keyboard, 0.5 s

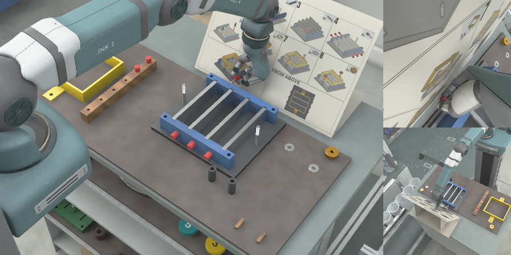R 118 1033 1107, -57 78 27, 60 61 -52, 1, tips 16 35 124, 17 58 126, 6 45 63. Base. Camera 1079, 0 74 67, 100 0 0

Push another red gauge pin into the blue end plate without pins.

> a3 s4 x1
